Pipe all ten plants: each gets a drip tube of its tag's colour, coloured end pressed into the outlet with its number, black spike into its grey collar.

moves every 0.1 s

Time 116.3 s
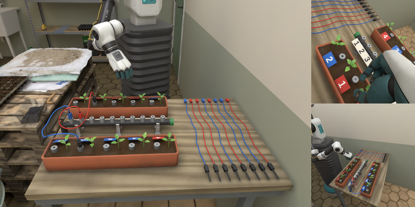C533 R474607463511597522561510422009t515530624i515564626m506543574r490540566l479539559e427589539

R552499512508485492500
R552499512508485493500
R552499511507485493500
R553499511507485493500
R551500511507486494500
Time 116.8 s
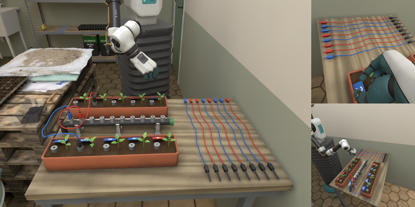C533 R501607469516591539581511443009t515530624i515564626m506543574r490540566l479539559e453589534

R546500511507487494500
R538499509505490495500
R526499507503493496500
R515499505502496498500
hold
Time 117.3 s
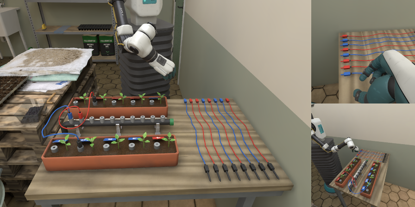C533 R518607473515586549590509458009t515530624i515564626m506543574r490540566l479539559e467586531

hold
hold
hold
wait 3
B500498504
B502490516
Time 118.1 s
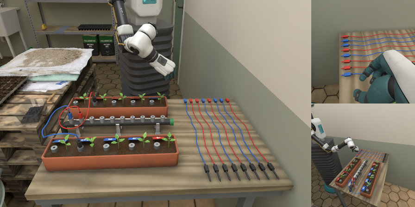C533 R519607473515586549590509458009t515530624i515564626m506543574r490540566l479539559e467585531

B505479534
B509468550
B511462560
R497500497 B511461562
B510465557
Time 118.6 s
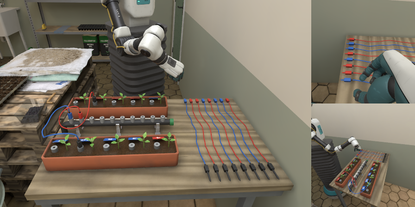C533 R526607469506586551596508475009t515530624i515564626m506543574r490540566l479539559e466585517

B507472545
B504483528
hold
hold
hold
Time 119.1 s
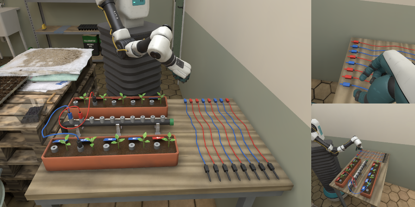C533 R532607469501586551598509483009t515530624i515564626m506543574r490540566l479539559e467586511

hold
hold
hold
hold
hold
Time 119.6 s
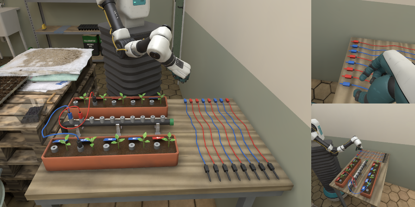C533 R531607468501586552598508483009t515530624i515564626m506543574r490540566l479539559e466585510

hold
R504501504500499500500
R507505505501498500500
R514512508502497500500
R519518511503495499500
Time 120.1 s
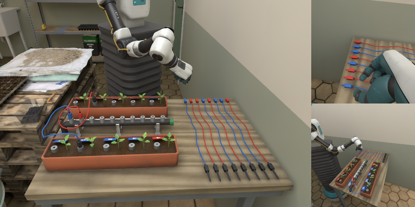C533 R534610470500585553599509486009t515530624i515564626m506543574r490540566l479539559e469585511

R523526513503494499500
R523532513503494499500
R518538511502494500500
R512540508501495500500
R506539506500497500500
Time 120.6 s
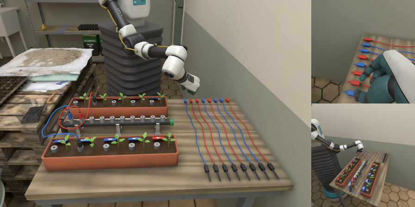C533 R544627475494582557600509497009t515530624i515564626m506543574r490540566l479539559e477580511

R502533504499498500500
R501523502
R500514502
R500506501499500500500
hold
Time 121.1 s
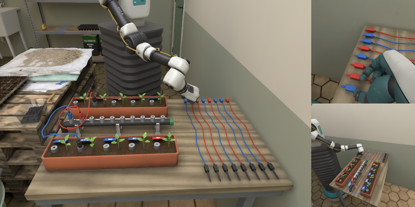C533 R545639476493582557600509499009t515530624i515564626m506543574r490540566l479539559e479578509

hold
hold
R499501504500502500500
R499504506500505500500
R498508509501507500500
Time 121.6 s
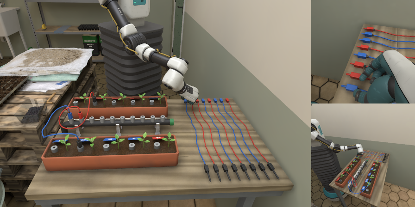C533 R544641477496582557599509495009t515530624i515564626m506543574r490540566l479539559e477580511

R497510510501508500500
R497511510500507500500
R499509509500504500500
R500506507
R500504505
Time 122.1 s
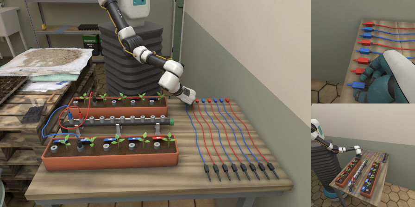C533 R544646481500582558599509487009t515530624i515563626m506543574r490540566l479539559e474585516

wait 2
Ri500501500
hold
Rt500504500i501496500
Rt500505500i500496500
Ri500495500
Rt500504500i500495500
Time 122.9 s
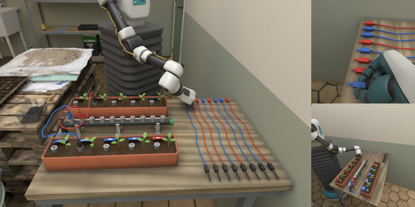C533 R544646481500582558599509487003t515533624i516560626m506543574r490540566l479539559e474585516

Rt500505499i501495499
R500500501t502517494i503483493m500500498r500500498l500500498
Rt503529487i505473486m500500497r500500497
Rt503529486i505473486m500500497l501500497
Rt504531485i506471484m500500497r500500497
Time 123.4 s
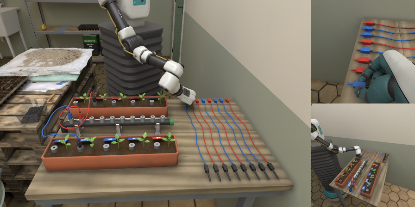C533 R544646481500582558599509487000t515536624i517558625m507544571r490540563l479539557e474585516

Rt503524490i504477489m500500497r500500497l501501498
Rt502518493i503482492m500500497l500500498
R500497501t503521491i504480491m500500497r500500497l500500498
R500496501t503525489i505476489m500500497l500500498
R500490501t502517494i502483493m500500497r500501497l500501498
